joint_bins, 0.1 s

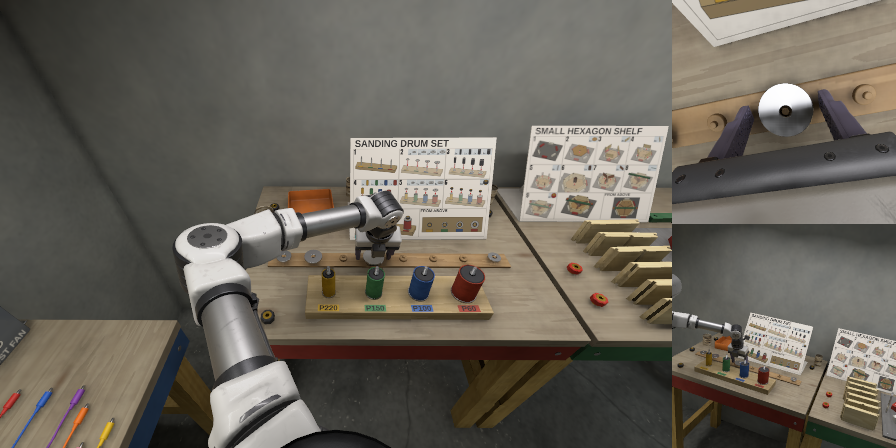R joints -37 89 100 97 108 72 -65, 817 -105 25, 29 0 -96, 0 -100 0, 74. Torso joints 674. Base. Head 0 41. Camera 254 0 634, 75 0 -66, 0 -100 0

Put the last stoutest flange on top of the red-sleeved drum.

128 128 128 128 128 128 128 81 128 128 128 128 128 128
